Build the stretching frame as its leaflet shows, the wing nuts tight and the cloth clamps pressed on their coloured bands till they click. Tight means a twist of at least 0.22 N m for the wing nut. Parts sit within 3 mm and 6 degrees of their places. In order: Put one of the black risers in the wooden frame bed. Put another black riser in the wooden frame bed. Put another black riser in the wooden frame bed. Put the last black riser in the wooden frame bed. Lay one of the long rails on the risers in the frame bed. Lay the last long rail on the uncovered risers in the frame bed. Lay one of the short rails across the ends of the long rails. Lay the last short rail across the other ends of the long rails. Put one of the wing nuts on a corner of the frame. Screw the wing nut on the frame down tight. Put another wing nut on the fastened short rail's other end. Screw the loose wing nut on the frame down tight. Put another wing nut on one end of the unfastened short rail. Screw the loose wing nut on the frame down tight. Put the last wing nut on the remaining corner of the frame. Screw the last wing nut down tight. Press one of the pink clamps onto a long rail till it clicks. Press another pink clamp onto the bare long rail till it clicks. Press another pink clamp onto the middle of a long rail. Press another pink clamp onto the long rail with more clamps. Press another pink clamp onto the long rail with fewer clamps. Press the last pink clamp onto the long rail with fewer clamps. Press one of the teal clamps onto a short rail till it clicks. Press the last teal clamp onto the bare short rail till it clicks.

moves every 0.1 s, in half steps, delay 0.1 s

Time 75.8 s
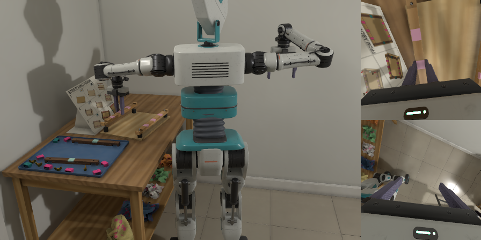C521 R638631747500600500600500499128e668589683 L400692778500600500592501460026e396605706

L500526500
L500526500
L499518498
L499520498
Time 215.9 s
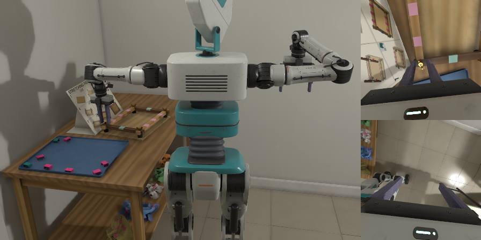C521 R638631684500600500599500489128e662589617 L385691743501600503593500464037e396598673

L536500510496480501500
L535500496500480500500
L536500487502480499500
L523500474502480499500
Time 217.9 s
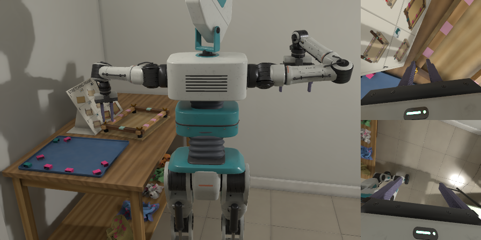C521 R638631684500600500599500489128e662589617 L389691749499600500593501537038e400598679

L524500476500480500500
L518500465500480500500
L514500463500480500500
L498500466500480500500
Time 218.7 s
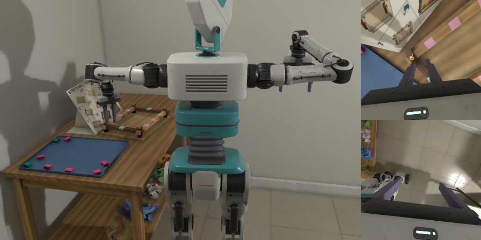C521 R638631684500600500599500489128e662589617 L390691739500600501578500563037e394597668

L463500521500480500500
L466500532501480502500
L470500536500482503500
L484500538498482501500
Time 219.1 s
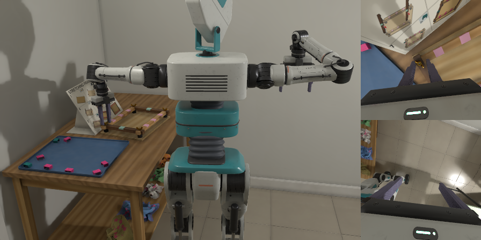C521 R638631684500600500599500489128e662589617 L382691743500600501567499574037e397599675

L502500539500480500500
L517500535501480502500e522500534
L528498529501480502500e516494523
L534498514503482500500
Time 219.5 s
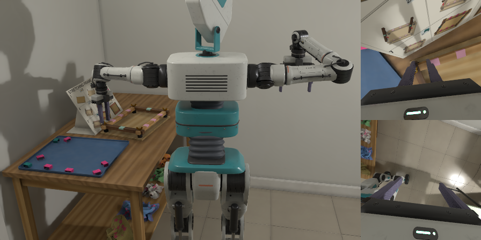C521 R638631684500600500599500489128e662589617 L383691750500600500555501583038e402599682

L535500493502482499500
L534500481500480500500
L532500480500480500500
L517500474500480500500
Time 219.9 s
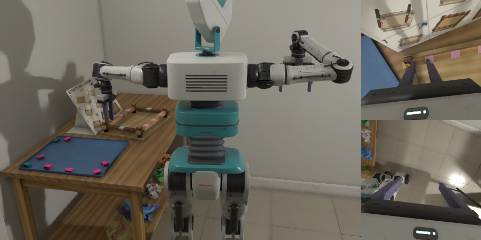C521 R638631684500600500599500489128e662589617 L390691749499600500543500590037e399598678

L501500466499480498500
L486502463499480498500
L475502469499480498500
L465500482500480500500
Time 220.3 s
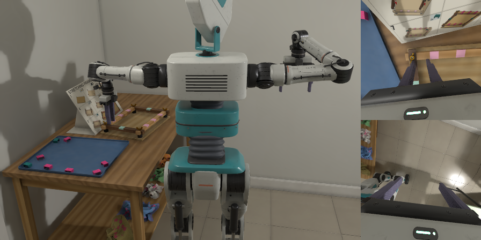C521 R638631684500600500599500489128e662589617 L390691743499600501529499596037e395597672

L458500498500480500500
L451500505500480500500
L453500511500480500500
L467500523500480500500
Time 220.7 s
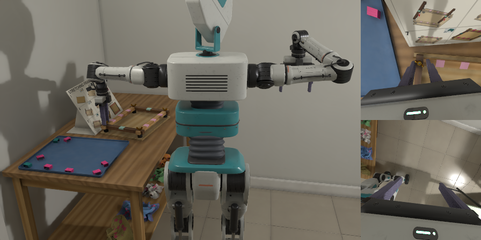C521 R638631684500600500599500489128e662589617 L381691742500600501514499599037e396598674

L480500533500480500500
L495500539501482502500
L505498539501482502500
L521498530501480502500e517496525
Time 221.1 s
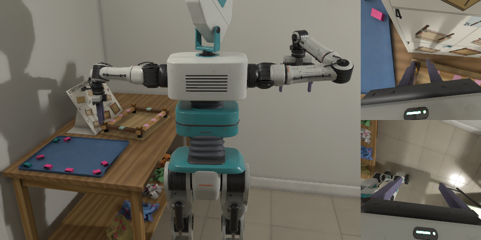C521 R638631684500600500599500489128e662589617 L378691749500600500499500600038e402601682

L533500513501480502500
L539500505500480500500
L541500504502480499500
L533500490500480500500
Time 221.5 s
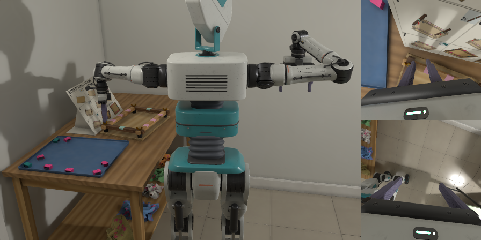C521 R638631684500600500599500489128e662589617 L384691752500600500484500599037e402599682

L519500472500480500500
L507500464500480497500
L500500462500482497500
L497500474
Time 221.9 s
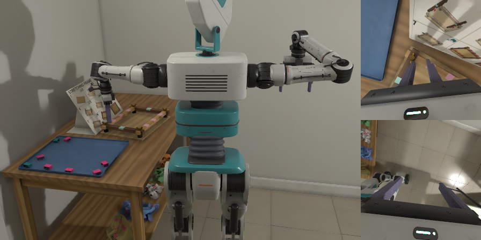C521 R638631684500600500599500489128e662589617 L388691746500600501469499595037e397597675

L500500490500496500500
hold
hold
L481500492497492500500
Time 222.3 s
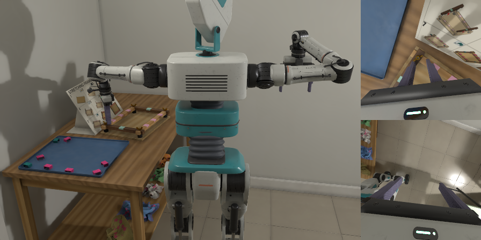C521 R638631684500600500599500489128e662589617 L388691744500600501466499594037e396597674

L466500483498486501500
L472500484500490500500
L490500487500488500500
L501500494500458500500
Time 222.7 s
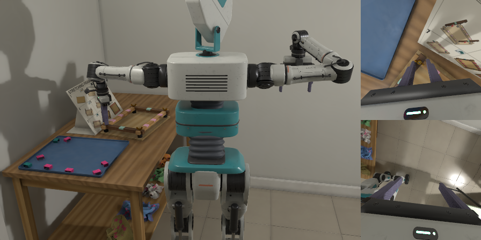C521 R638631684500600500599500489128e662589617 L383691741500600500459500591037e395597672

L502500499500422500500e500494503
L500500500500404500500
L501500502502408499500
L502500499500442500500
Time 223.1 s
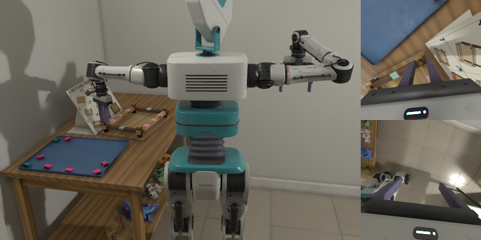C521 R638631684500600500599500489128e662589617 L383691741500600500416500554037e395596672

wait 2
L500500500500500500500
hold
L500500500500500500497
L500500500500504500500
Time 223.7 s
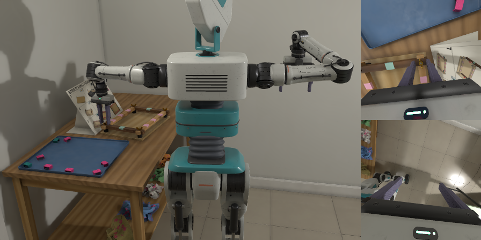C521 R638631684500600500599500489128e662589617 L383691741500600500408500539037e395596672

L500500500500508500500
L500500500500508500500
L500500500500508500497
L500500500500510500500
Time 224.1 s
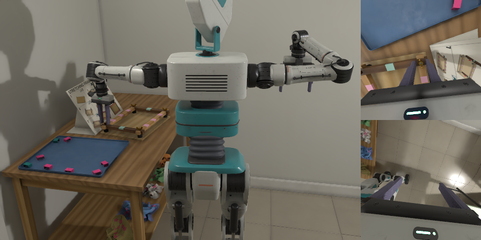C521 R638631684500600500599500489128e662589617 L383691741500600500410500544031e395596672

L500500500500514500497
L500500500500524500500
L500500500500536500497
L500500500500556500500
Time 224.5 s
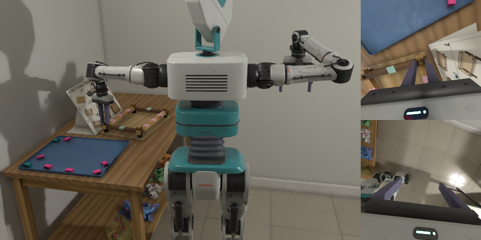C521 R638631684500600500599500489128e662589617 L383691741500600500418499557025e395597671

L500502500500572500497
L500502500500586500500e500496500
L500500500500596500497
L500498500498600501500
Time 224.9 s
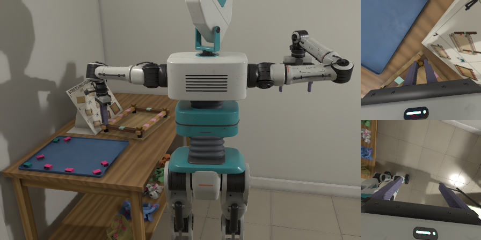C521 R638631684500600500599500489128e662589617 L383691741500600501462499592020e395596671

L500500500498600501497
L500500500500602500500
L500500500500602500497
L500500500500600500500e500496503
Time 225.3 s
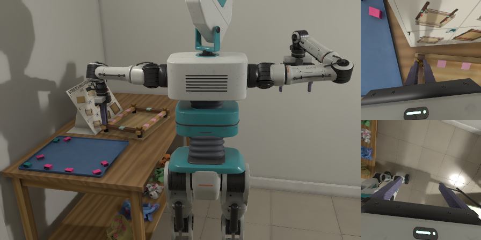C521 R638631684500600500599500489128e662589617 L383691741500600500536500593015e395597671

L500500500500600500497
L500500500500602500500
L501500502500602500500
L501500502500602503500
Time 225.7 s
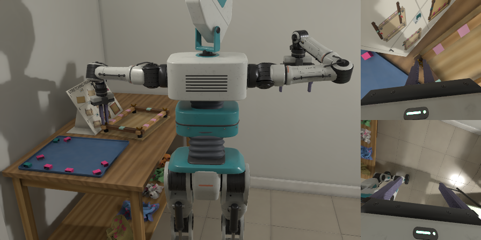C521 R638631684500600500599500489128e662589617 L383691741500600500590500544014e395597671

L501500502501604502500
L501500502500604500508e500496500
L501500502500598500500
L501500502500564500508
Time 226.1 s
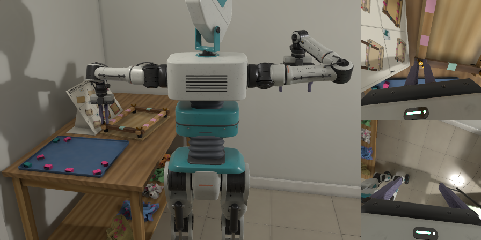C521 R638631684500600500599500489128e662589617 L383691741500600500596500472017e395597671

L501500502500528500500
L502500499500510500508
hold
hold
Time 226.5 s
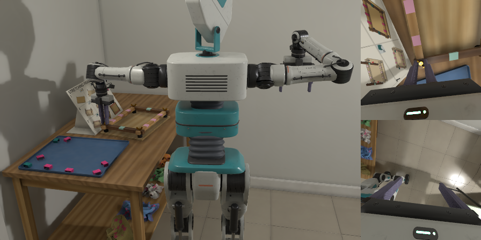C521 R638631684500600500599500489128e662589617 L383691741500600500589500455021e395597671

L503500500500504500500
hold
hold
L502500499500504500533
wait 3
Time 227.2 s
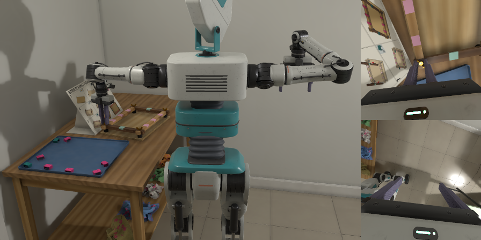C521 R638631684500600500599500489128e662589617 L383691741499600501589501455021e395597671

L500500500
hold
L500490500503500498500
L500470497509500495500
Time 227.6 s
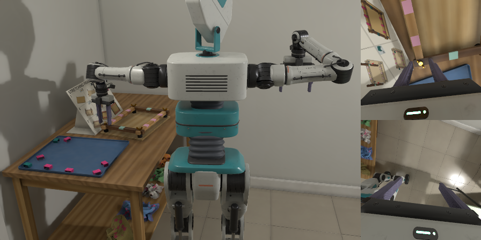C521 R638631684500600500599500489128e662589617 L383691741500600501589501453054e395597670

L490462480511494494500
L477470452512482493500
L467484429513474495500
L461498418513472495500
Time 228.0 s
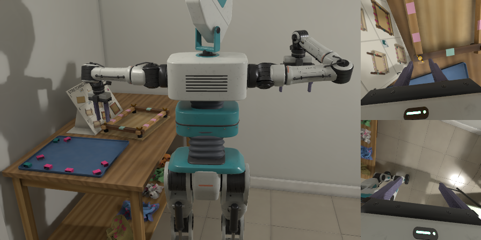C521 R638631684500600500599500489128e662589617 L380685734503599510592501462054e389595653

L456508415513470495500
L453510415513468495500
Re500498500 L450512417515468496500e502502399
L447512420514468499500e508506407
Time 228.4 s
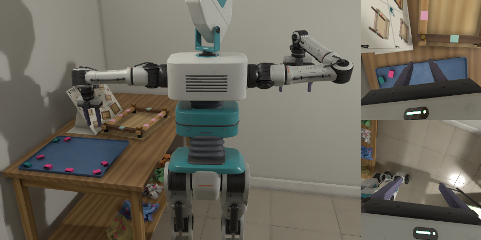C521 R638631684500600500599500489128e662589617 L370686715503598521599501484054e387595630

L444512422512468499500
L442512423506468498500
L438512427502468499500
L434512429500468500500
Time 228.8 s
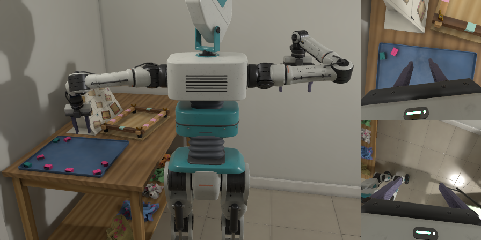C521 R638631684500600500599500489128e662589617 L358688698498596528600500509054e390595616

L432512429498468501500
L428510434500468500500e508508478
L426510438500468500500e506512485
L425512440498468501500
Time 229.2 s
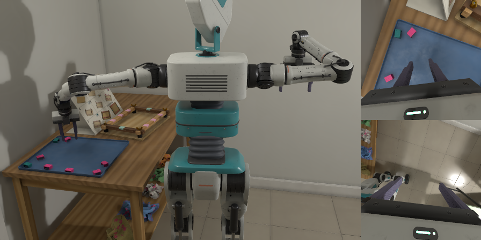C521 R638631684500600500599500489128e662589617 L343691684491596527595500532054e391596611

L422512442498468501500
L420510446500468500500
L422510449500468500500
L424510455498472501500
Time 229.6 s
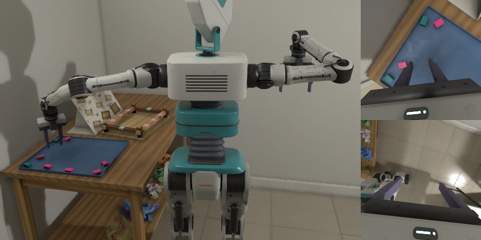C521 R638631684500600500599500489128e662589617 L326693671485596524584499554054e391599614

L437516465498478501500
L457524478501484502500
L476520489500490503500
hold
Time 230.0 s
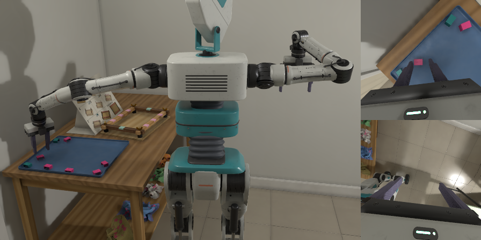C521 R638631684500600500599500489128e662589617 L314697664482596522575499566054e389604621

L497502500
hold
hold
hold
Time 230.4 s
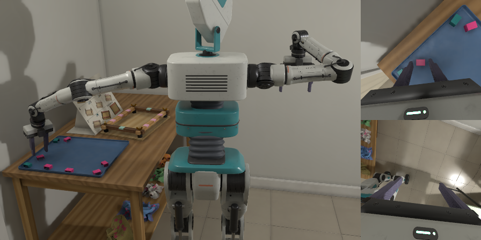C521 R638631684500600500599500489128e662589617 L313698664481596521574500567054e389604621

L500500500500508500500
L497502500500516500500
L496512498500518500500
L497522500500516500500
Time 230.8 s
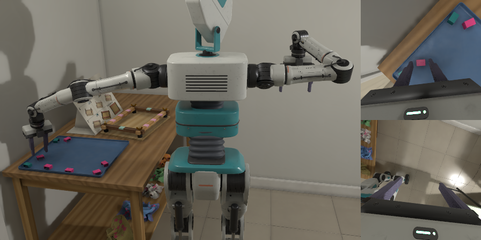C521 R638631684500600500599500489128e662589617 L313699664483596522580500560054e389606623

L498530501500510500500e505538519
L500532500e504540518
L502522499e502524509
hold
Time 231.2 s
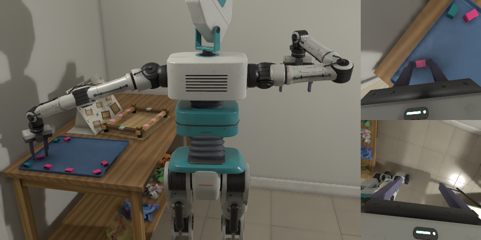C521 R638631684500600500599500489128e662589617 L313705664484596523583500556054e390613626

L500500500500500500500
hold
hold
L500498500500500500460
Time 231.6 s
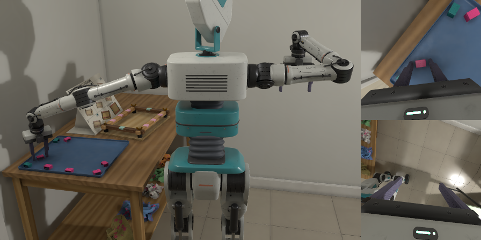C521 R638631684500600500599500489128e662589617 L313705664484596523583500556054e390613626

L500498500500500500460
L500500500500500500460
hold
L500500500500500500460
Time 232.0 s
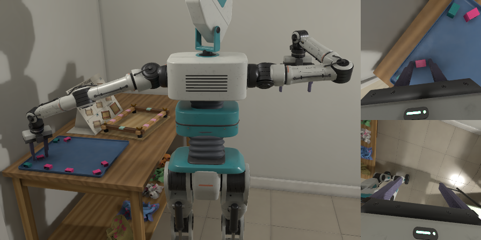C521 R638631684500600500599500489128e662589617 L313705664484596523583500556033e390613626

L500500500500500500467
L500496500
L500480500
L503460500
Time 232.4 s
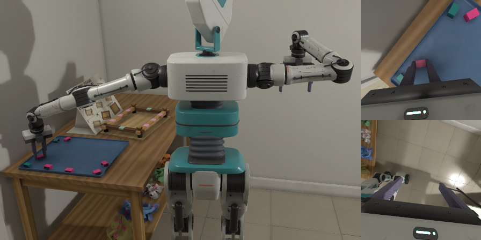C521 R638631684500600500599500489128e662589617 L313703664484596523583500556033e390612625

L517446512500504500500
L535444526500508500500e501460453
L556460542500512500500e505468455
L573480554502514499500e509478460
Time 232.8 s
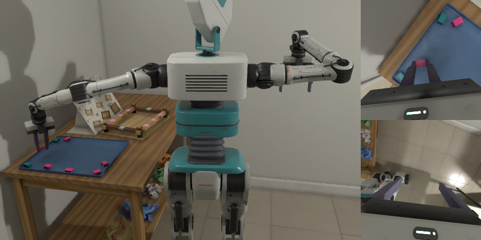C521 R638631684500600500599500489128e662589617 L320692669485596524586501552033e391603616

L581490561502514499500
L581490561500516500500
L581488561499516498500
L581490561500516497500
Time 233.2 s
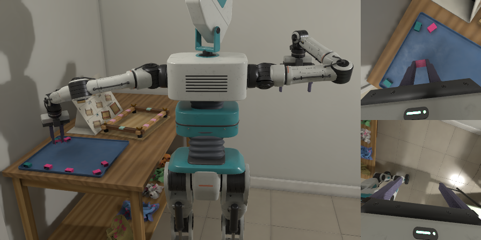C521 R638631684500600500599500489128e662589617 L338690683487596525591501542033e391599612

L582490563500516497500
L581490561502516499500
L581490561500516500500e495496514
L581490561500516500500e495504519
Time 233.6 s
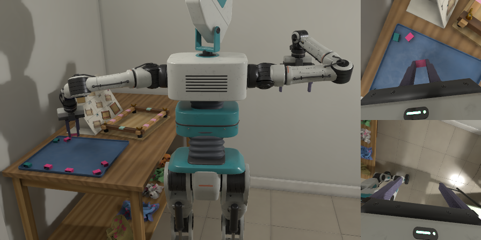C521 R638631684500600500599500489128e662589617 L355688696490596527595501531033e391597614

L581490561500516497500
L580490559500516497500
L581490561500516500500
L581490561500516500500
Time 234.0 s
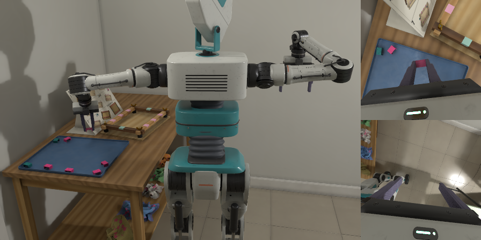C521 R638631684500600500599500489128e662588617 L373685709494596528598501519033e389596621

L580490559500516500500
L580490559502516499500
L581490561502516499500
L581492561499516498500
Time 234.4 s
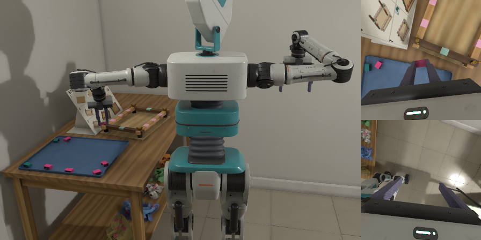C521 R638631684500600500599500489128e662588617 L391683723498596528600500507033e387595632

L581494561500516500500
L581498561500516500500
L581500561502516499500
L581500561502516499500
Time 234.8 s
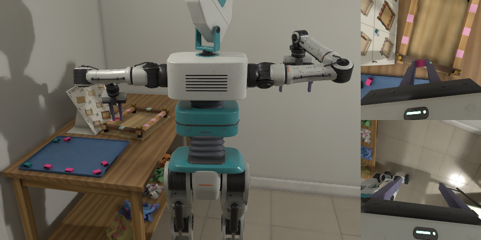C521 R638631684500600500599500489128e662588617 L408683736501596528600500495033e388595648

L581498561500516500500
L581498561500516500500
L581498561500516500500
L580500559502516499500e532496579
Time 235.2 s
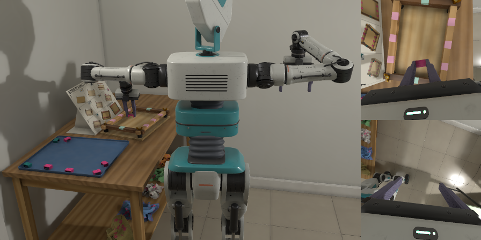C521 R638631684500600500599500489128e662588617 L426682749504596527599500483033e393595666

L580500559502516499500e536492578
L579498562502516499500
L579498562501516502500
L580500559501514502500
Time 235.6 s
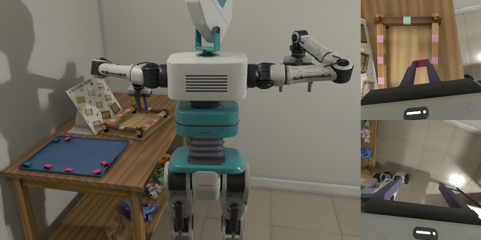C521 R638631684500600500599500489128e662589617 L444682763508596527596500471033e402594683

L577500556500514500500
L572500553502514499500
L557498544502512499500
L540498532502508499500
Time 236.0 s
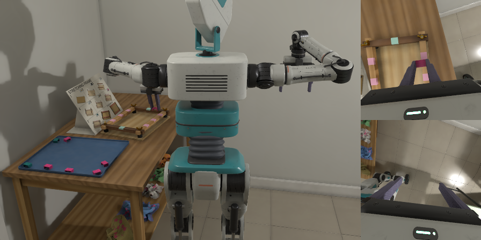C521 R638631684500600500599500489128e662589617 L459682774511596526592500462033e414596695

L520500515
L507500505
hold
hold
hold
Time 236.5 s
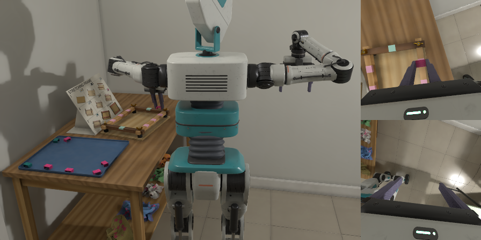C521 R638631684500600500599500489128e662589617 L462682776511596526592500460033e416596697

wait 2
L498518501
L498536501498502501500e509506505
L500542500e512510509
L501538502
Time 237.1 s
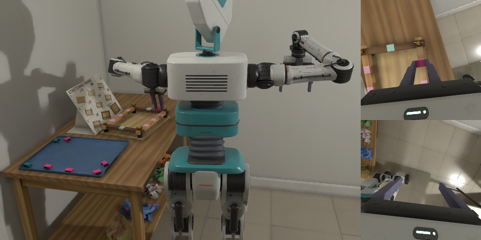C521 R638631684500600500599500489128e662588617 L461687776511596525591500460033e418598698

L500534500
L498526501503500500500
L499524498
L500520500
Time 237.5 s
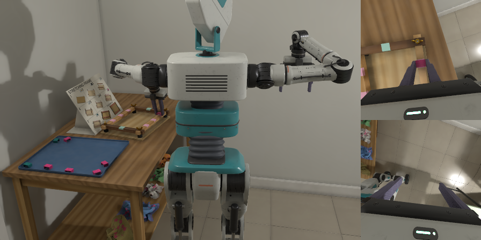C521 R638631684500600500599500489128e662589617 L462694776511596526591500459033e419601699

L498516501
hold
hold
L497516500498500501517
hold
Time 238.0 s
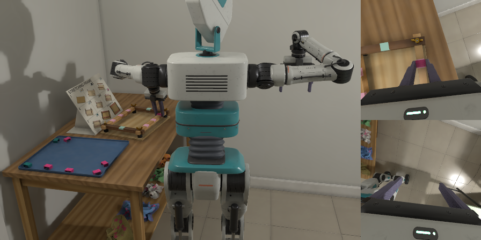C521 R638631684500600500599500489128e662589617 L462694776511596526591500459033e419601699

hold
hold
hold
hold
